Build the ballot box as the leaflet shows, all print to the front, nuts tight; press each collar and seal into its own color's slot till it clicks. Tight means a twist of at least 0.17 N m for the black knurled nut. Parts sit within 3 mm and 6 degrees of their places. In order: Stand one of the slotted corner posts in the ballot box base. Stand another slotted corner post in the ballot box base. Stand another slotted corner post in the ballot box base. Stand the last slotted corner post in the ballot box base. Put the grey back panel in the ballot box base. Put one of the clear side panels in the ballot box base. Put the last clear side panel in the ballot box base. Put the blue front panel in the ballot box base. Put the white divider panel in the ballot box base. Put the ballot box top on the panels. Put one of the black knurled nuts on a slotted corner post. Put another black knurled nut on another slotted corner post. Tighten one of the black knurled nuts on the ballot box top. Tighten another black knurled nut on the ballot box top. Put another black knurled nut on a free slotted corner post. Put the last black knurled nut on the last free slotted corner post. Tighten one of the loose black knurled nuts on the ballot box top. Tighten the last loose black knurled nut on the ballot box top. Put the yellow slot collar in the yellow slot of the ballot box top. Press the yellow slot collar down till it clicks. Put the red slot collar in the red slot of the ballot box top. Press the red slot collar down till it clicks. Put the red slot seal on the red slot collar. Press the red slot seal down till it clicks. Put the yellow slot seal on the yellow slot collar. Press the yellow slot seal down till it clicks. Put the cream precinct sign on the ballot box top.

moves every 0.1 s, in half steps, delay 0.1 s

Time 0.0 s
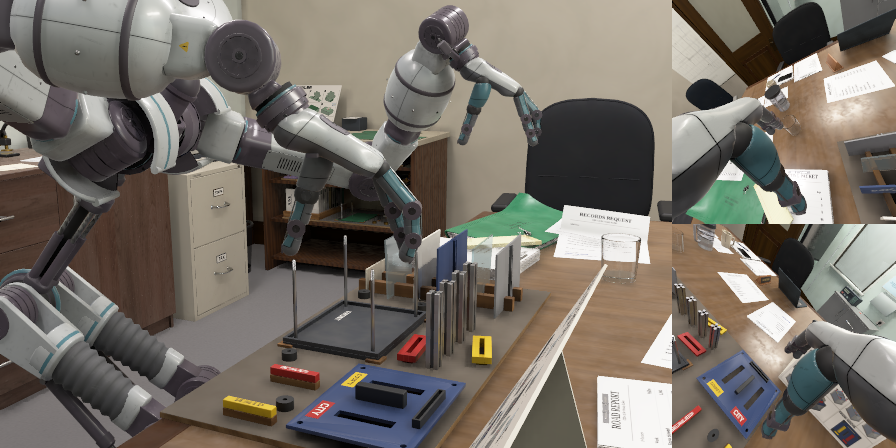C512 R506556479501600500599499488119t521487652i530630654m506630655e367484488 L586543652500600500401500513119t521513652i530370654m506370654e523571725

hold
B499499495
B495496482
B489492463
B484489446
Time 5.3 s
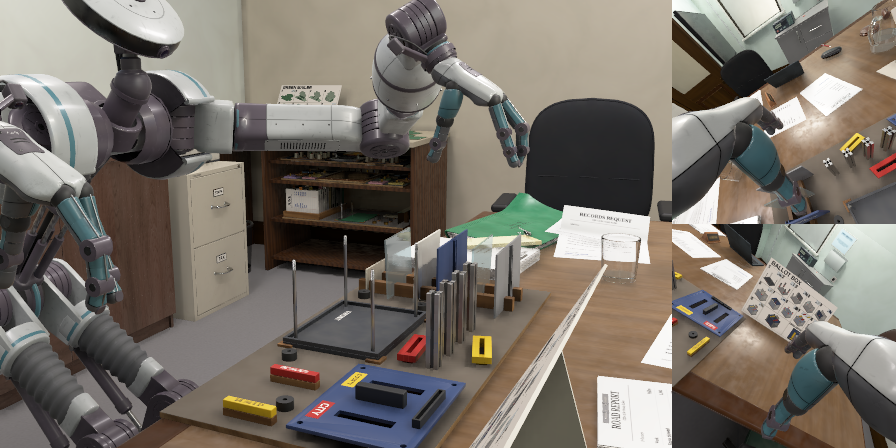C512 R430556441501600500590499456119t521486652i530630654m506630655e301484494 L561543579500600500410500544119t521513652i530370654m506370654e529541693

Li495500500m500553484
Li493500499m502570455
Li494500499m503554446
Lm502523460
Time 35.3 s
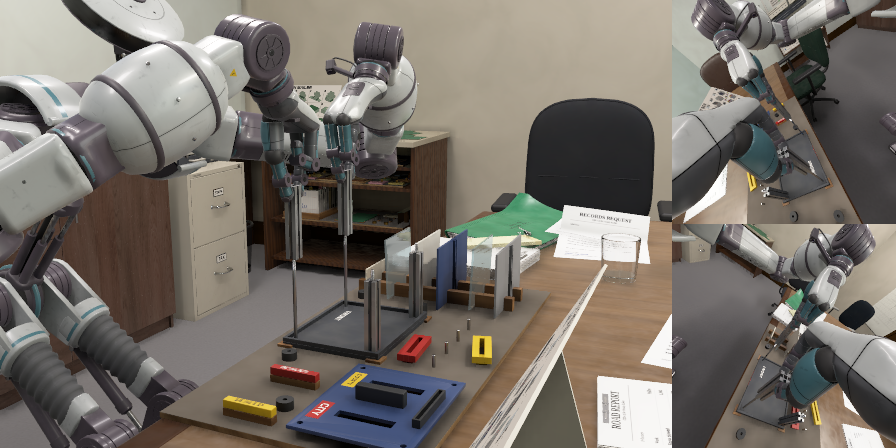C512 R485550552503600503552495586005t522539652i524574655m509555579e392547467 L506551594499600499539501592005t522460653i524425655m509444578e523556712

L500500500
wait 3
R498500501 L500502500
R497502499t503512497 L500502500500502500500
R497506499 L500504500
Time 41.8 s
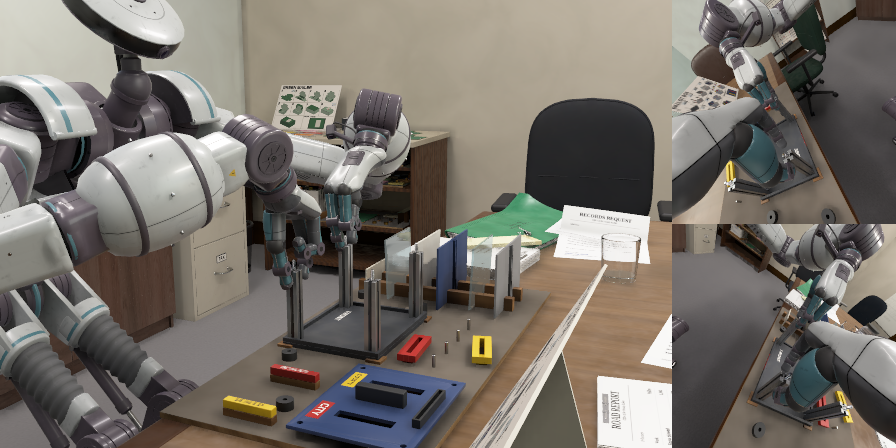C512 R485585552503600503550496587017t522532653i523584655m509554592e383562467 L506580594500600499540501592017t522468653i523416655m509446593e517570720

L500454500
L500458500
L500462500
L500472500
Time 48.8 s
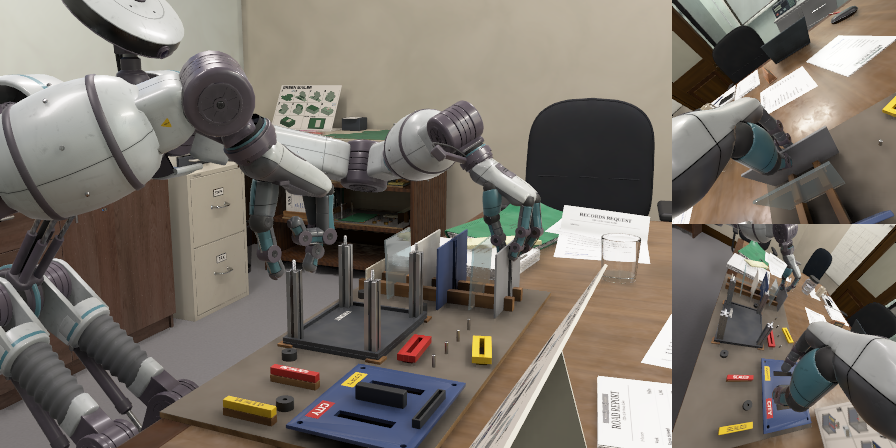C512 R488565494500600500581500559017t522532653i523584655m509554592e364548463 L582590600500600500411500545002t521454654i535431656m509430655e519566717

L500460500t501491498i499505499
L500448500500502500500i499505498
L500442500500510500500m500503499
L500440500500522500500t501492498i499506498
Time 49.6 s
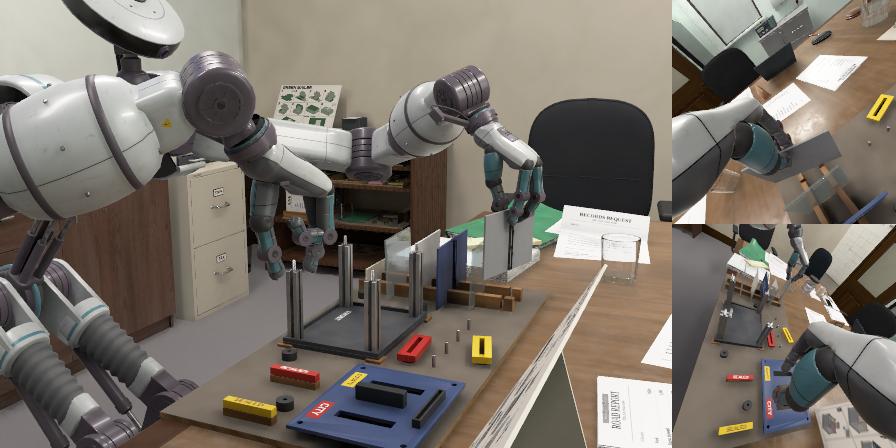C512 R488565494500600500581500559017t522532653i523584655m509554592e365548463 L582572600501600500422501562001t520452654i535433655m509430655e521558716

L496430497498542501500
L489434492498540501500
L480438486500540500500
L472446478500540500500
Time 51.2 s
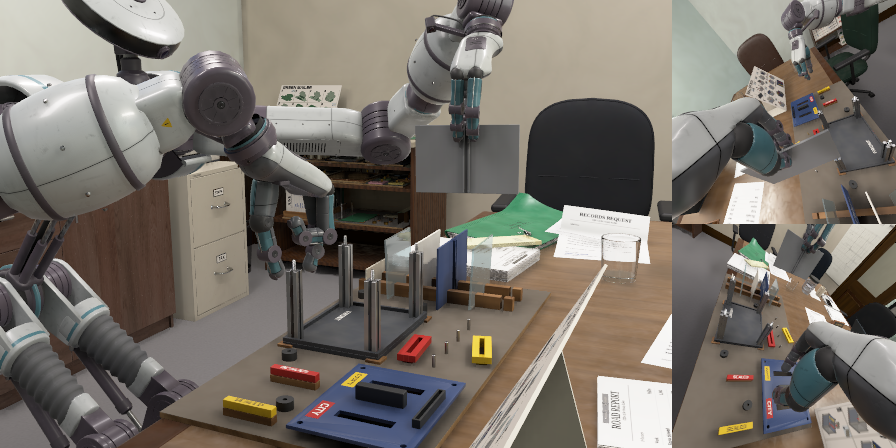C512 R488565494500600500581500559017t522532653i523584655m509554592e365548463 L556531580499600498529502596000t521452653i535433655m509430654e530542684

L456462466501540502500
L454462465501540502500e499470436
L454462465501540502500e498458445
L456464466500542500500e497446453
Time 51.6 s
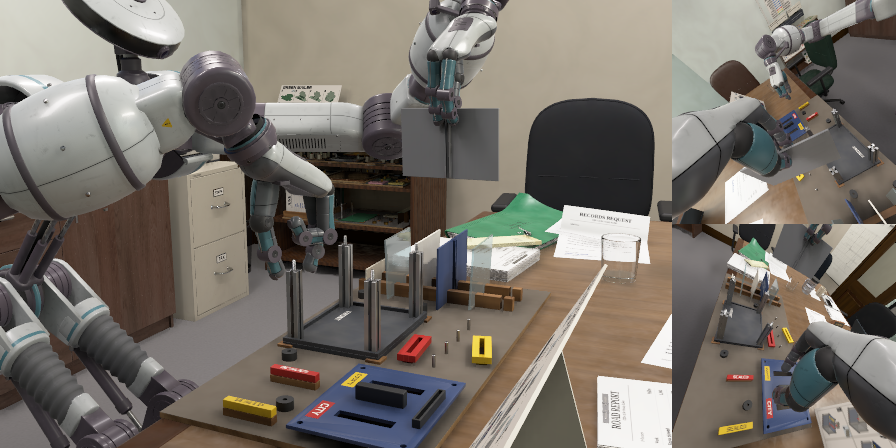C512 R489565494500600500581500559017t522532653i523584655m509554592e364548463 L547523573497600499555503584000t521452653i535433655m509430654e530535672

L456464466500542500500e495442453
L454462465501540502500e492432457
L453464463501540502500e489430459
L453468463500540500500e486428462
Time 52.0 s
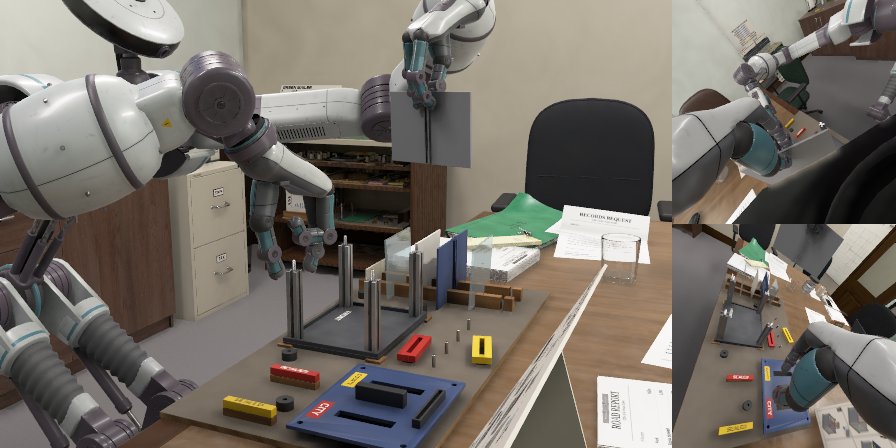C512 R488565494500600500581500559017t522532653i523584655m509554592e364548463 L539517567497600499574503567000t521452653i535433655m509430654e529526665

L453478463500540500500e485440456
L451490464501540502500e484454454
L461514470501540502500e488478457
L477538480500540500500e492498466
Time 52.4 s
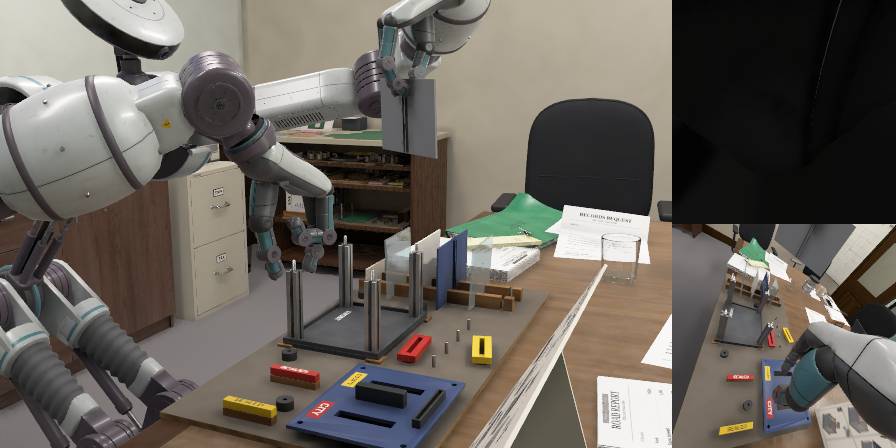C512 R488565494500600500581500559017t522532653i523584655m509554592e365549463 L529512560496600500590503543000t521452653i535433655m509430654e526514657

L492564493501540502500e497508479
L502568499501540502500e497506486
L503566501501540502500e497496484
L500566500502540499500e496496487
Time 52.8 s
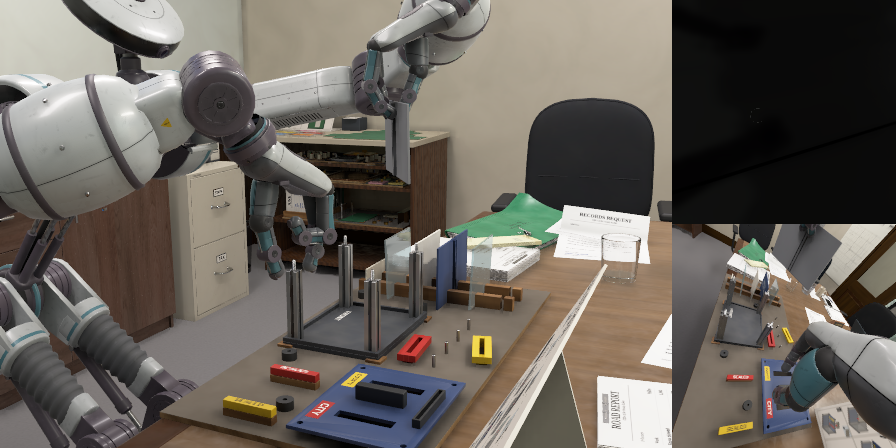C512 R488565494500600500581500559017t522532653i523584655m509554592e365548463 L526524557496600501599504513000t521452653i535433655m509430654e525514651

L499564498502540499500e493484486
Re500506500 L500572500502540499500e493480486
L501560497500540500500e487456487
L498564501500540500500e486456485
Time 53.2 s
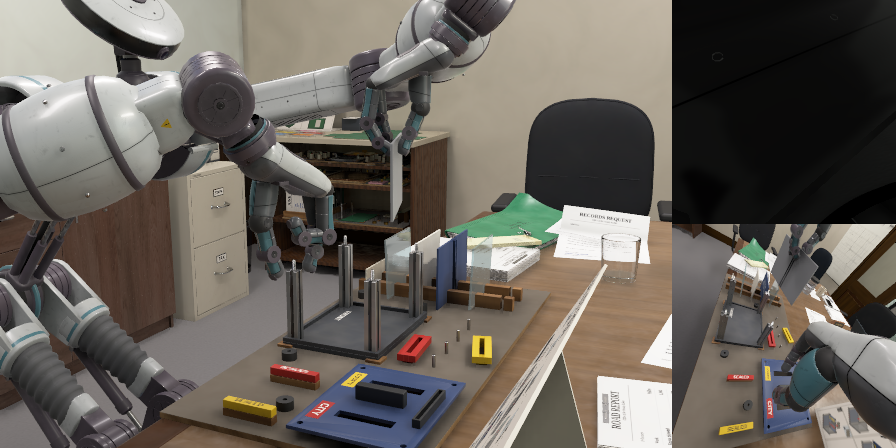C512 R489565493500600500581500559017t522532653i523584655m509554592e364548463 L526538557496600502599504484000t521452653i535433655m509430654e523509648

L498558501502536499500e486466480
L500548500502532499500e488476479
L501536497500524500500e491486482
L502528499500516500500e494490487
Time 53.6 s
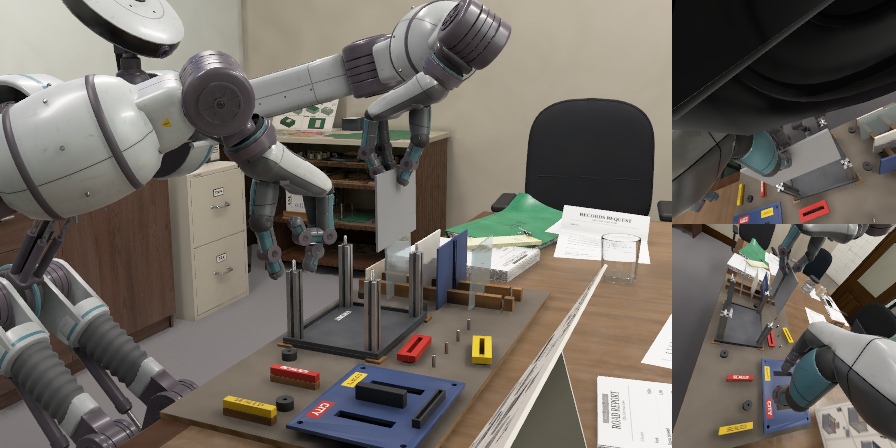C512 R488565494500600500581500559017t522532653i523584655m509554592e365548463 L526549557497600504593505463000t521452653i535433655m509430654e521505645

L500518500e497496495
L498506501499504498500
hold
L500498500
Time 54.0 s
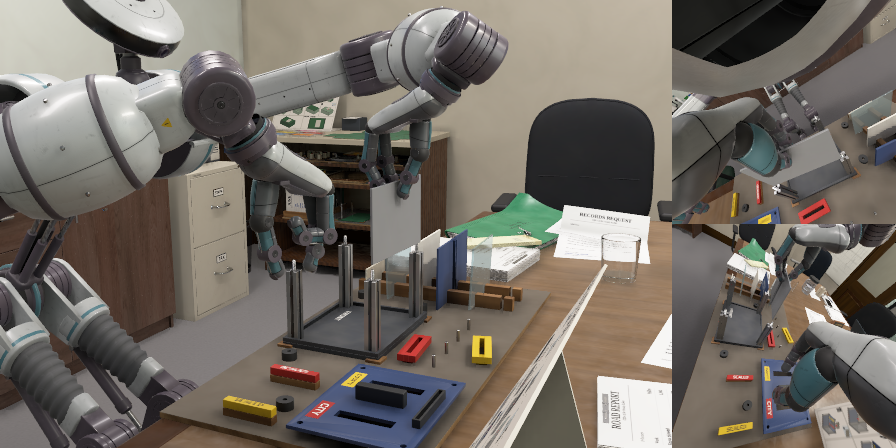C512 R488565494500600500581500559017t522532653i523584655m509554592e364548463 L526553557497600504589504455000t521452653i535433655m509430654e521504644

hold
Lt502493498
Lt502494499i499504499
Lt503494499
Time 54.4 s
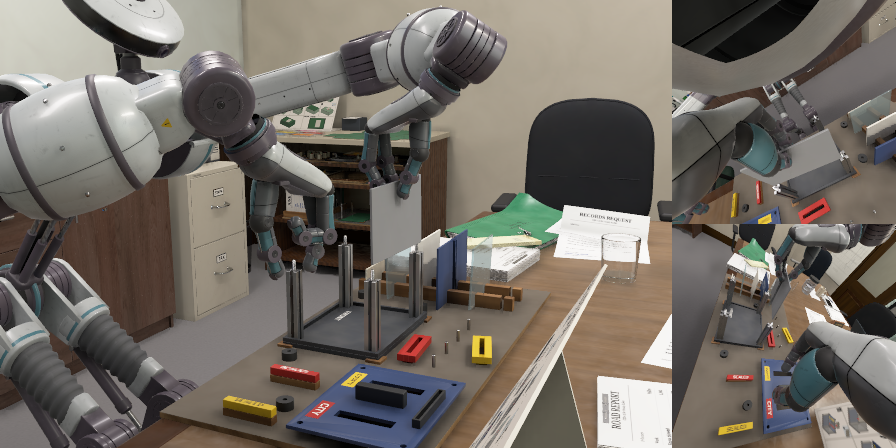C512 R488565494500600500581500559017t522532653i523584655m509554592e364548463 L526553557497600504589504455001t521452653i535433655m509430654e521504644

hold
hold
hold
hold
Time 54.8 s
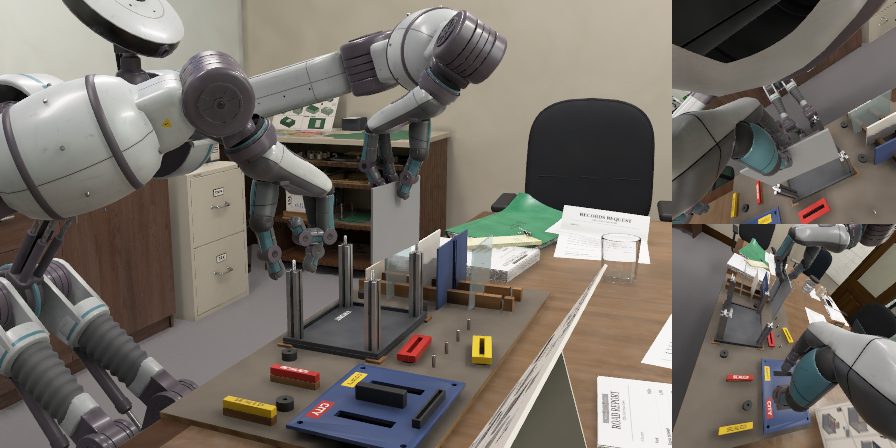C512 R488565494500600500581500559017t522532653i523584655m509554592e364548463 L526553557497600504589504455001t521452654i535432656m509430654e521504644

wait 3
L498500501502494499500
L498500501502490499500
L498504501
L498508501
L500514500
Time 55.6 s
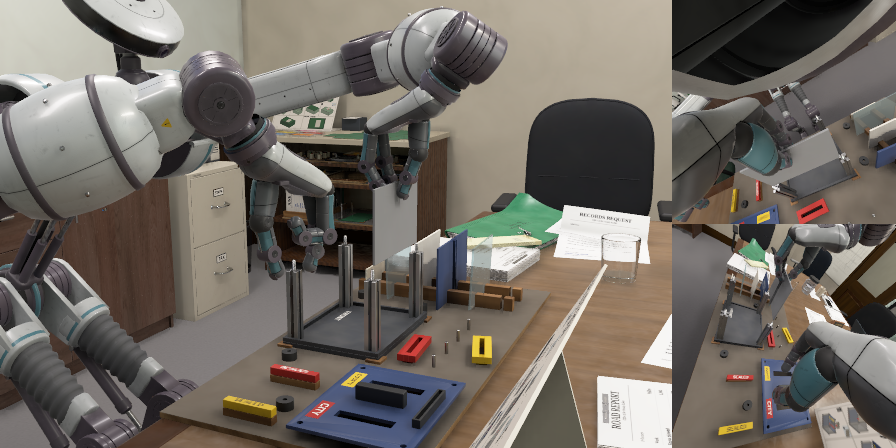C512 R488565494500600500581500559017t522532653i523584655m509554592e364548463 L526553557498600504591504459001t521452654i535432656m509430654e521504645

L500516500
L500516500
L500514500e500500500
hold
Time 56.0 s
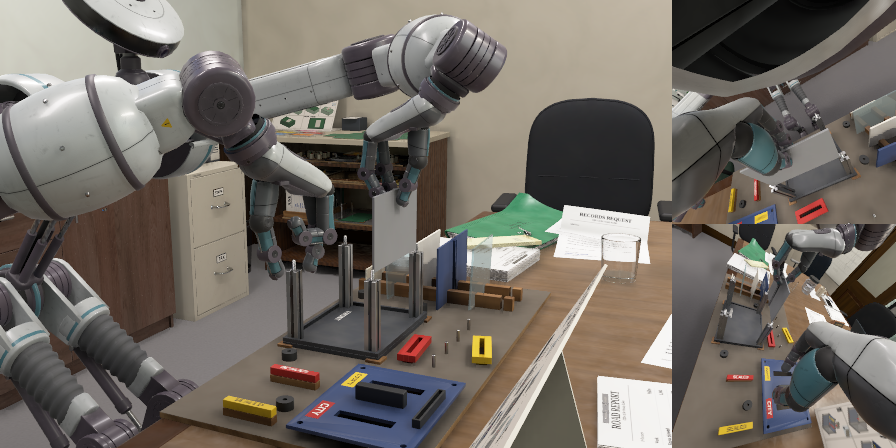C512 R488565494500600500581500559017t522532653i523584655m509554592e364548463 L526557557497600504591504459001t521452654i535432656m509430654e522506645

hold
hold
hold
hold
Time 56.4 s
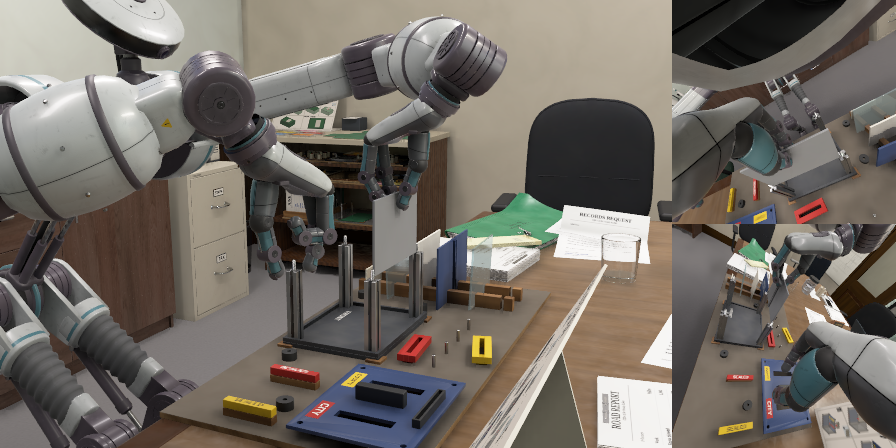C512 R488565494500600500581500559017t522532653i523584655m509554592e365548463 L526557557497600504591504459001t521452654i535432656m509430654e522505645

L500502500
L501506502498498501500
hold
L503502505
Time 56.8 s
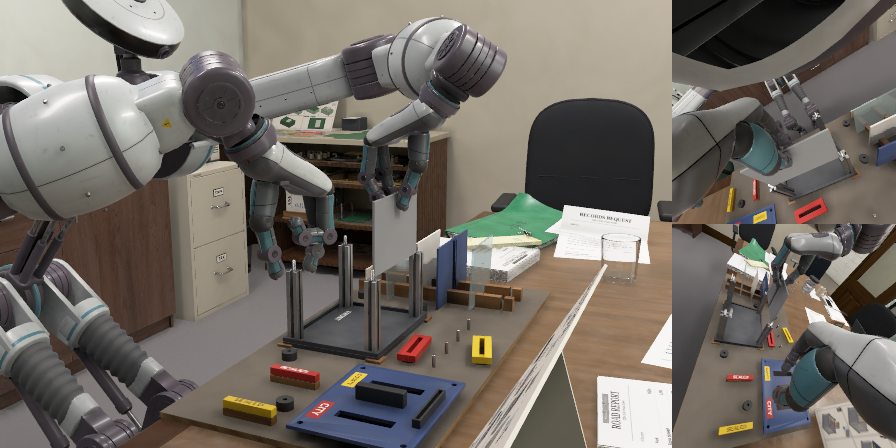C512 R488565494500600500581500559017t522532653i523584655m509554592e365548463 L526558557497600504592504460001t521452654i535432656m509430654e522506646

L502504504
L501506502
L498508496502500499500
L497506495
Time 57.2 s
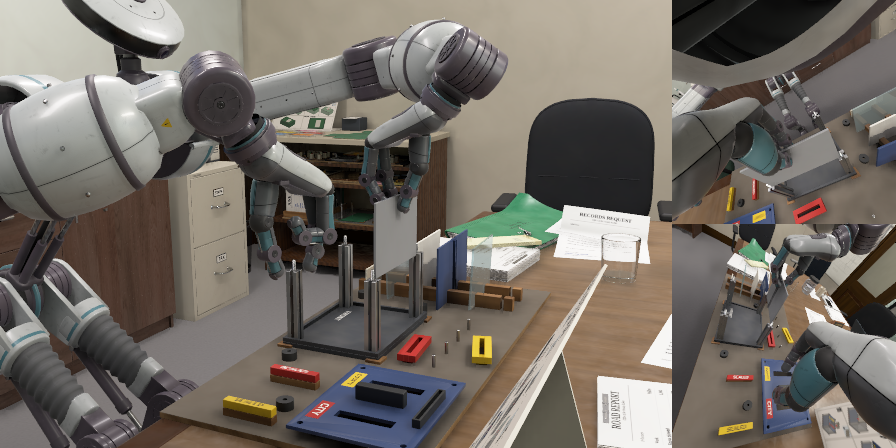C512 R488565494500600500581500559017t522532653i523584655m509554592e365548463 L526559558497600504592504460001t521452654i535432656m509430654e522507646

L498504496502500499500
hold
hold
hold
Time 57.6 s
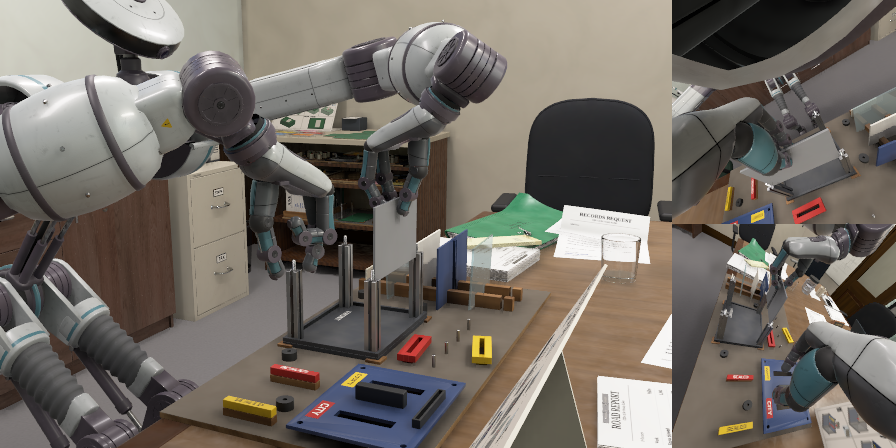C512 R488565494500600500581500559017t522532653i523584655m509554592e365548463 L526560557498600505592504460001t521452654i535432656m509430654e522507645

hold
L499510498502500499500
L499524498
L499538498e503514496
Re503504501 L500542500e503516496
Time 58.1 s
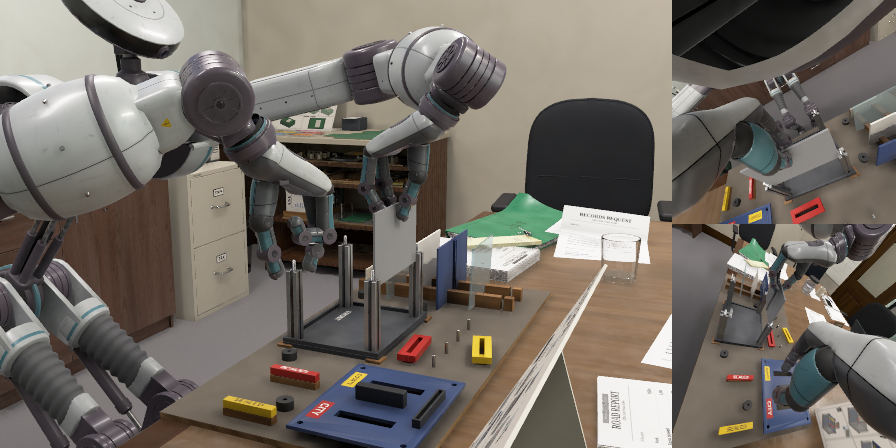C512 R488565494500600500581500559017t522532653i523584655m509554592e365549463 L526564557498600505592504460001t521452654i535432656m509430654e522509645

Re496494500 L500546500e504520498
L500552500e506524495
L498558501e506528499
L500556500e506530499
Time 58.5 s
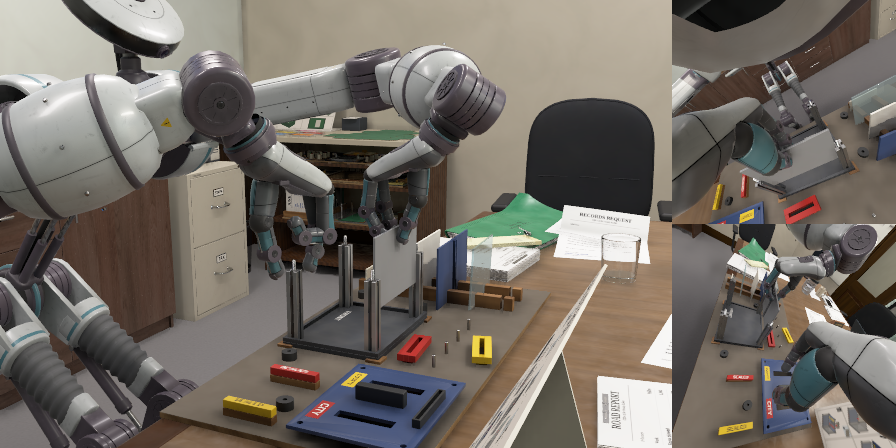C512 R488565494500600500581500559017t522532653i523584655m509554592e364548463 L526573557498600506592504460001t521452654i535432656m509430654e523512645

L500552500500500500500e505528497
L500548500e504524498
L500540500e503518496
L500532500
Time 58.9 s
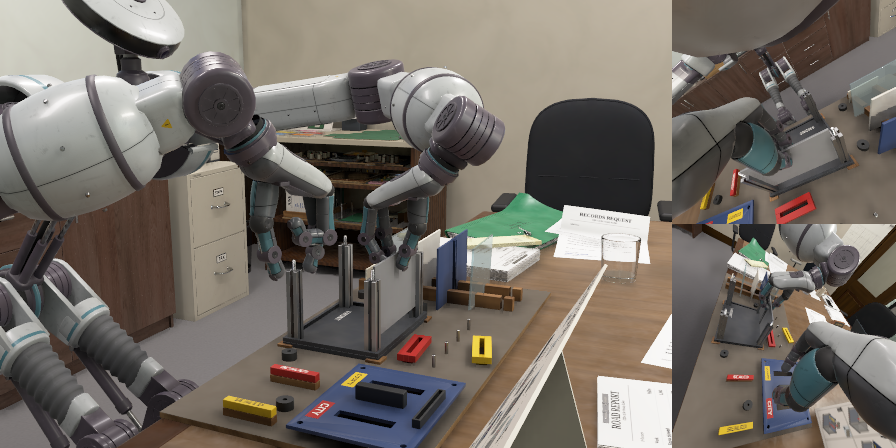C512 R489565494500600500581500559017t522532653i523584655m509554592e364548463 L526584557498600506592504460001t521452654i535432656m509430654e524519644

L500524500
L500516500
hold
hold
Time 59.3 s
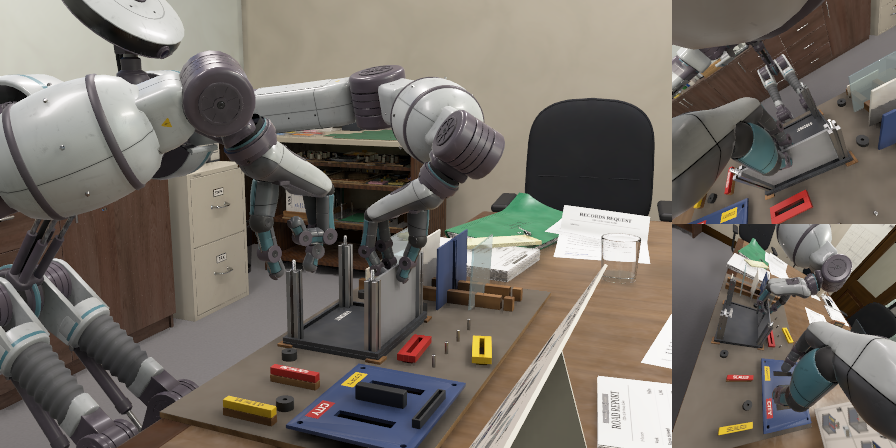C512 R488565494500600500581500559017t522532653i523584655m509554592e364548463 L526588557498600506592504460001t521452654i535432656m509430654e524521644

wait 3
L500502500t501497499i499502499m500501499
Lt501500500i500501500m500501500
Lt500501500i500499500m500499500
Li500499500m500499500
Lt500501500i500499500m500498500
Lt500501500i500498500m500498500
L500500500t500505500i500494500m500494500
Lt500508500i500490499m500491501
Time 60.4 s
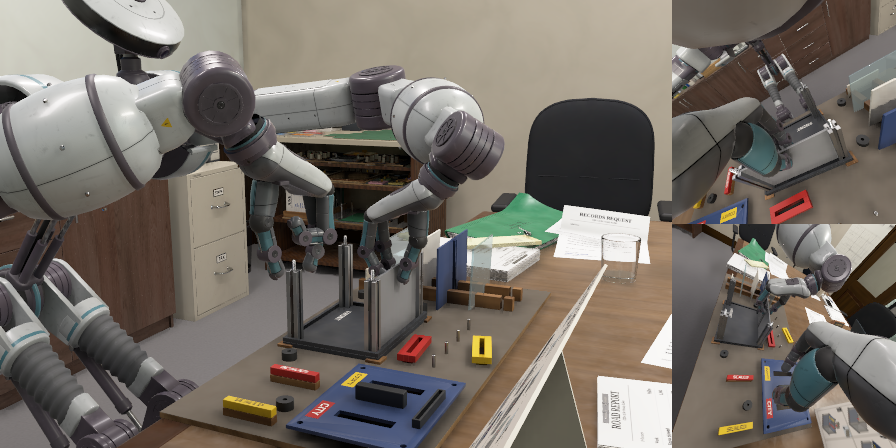C512 R488565494500600500581500559017t522532653i523584655m509554592e364548463 L526588557498600506592504460005t521455654i535430656m509428654e524521644

Li499491499m500493501
Lt500504499i499496499m500497500
Li499500500m500501500
Lm500502500
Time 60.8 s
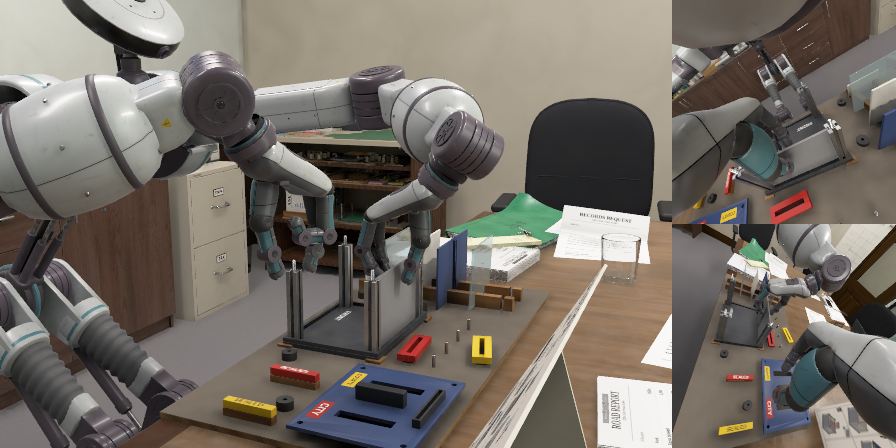C512 R488565494500600500581500559017t522532653i523584655m509554592e364548463 L525588557498600506592504460020t521462653i534421655m509421654e524521644

hold
Lt500499500
Li500501500
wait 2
L500486500
L500472500
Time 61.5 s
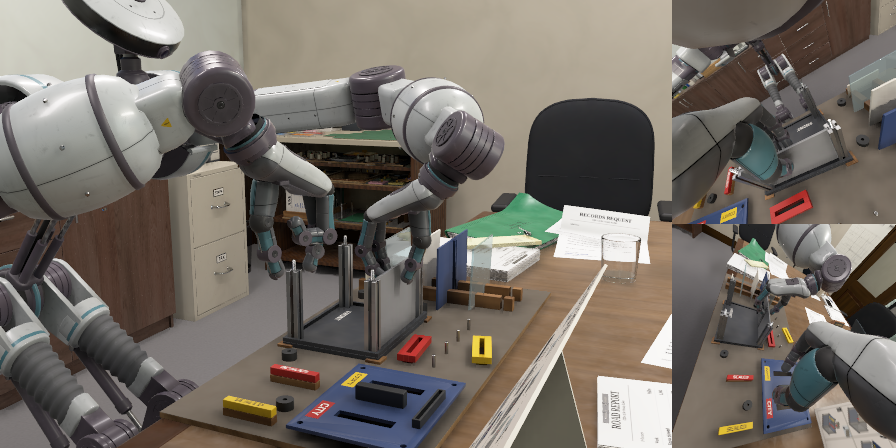C512 R488565494500600500581500559017t522532653i523584655m509554592e364548463 L526588557498600506592504460018t521461653i534423655m509422655e524521644

L500456500e496474502
L499448503e496470502
L501434515500502500500e498462514
L503432534e502462537
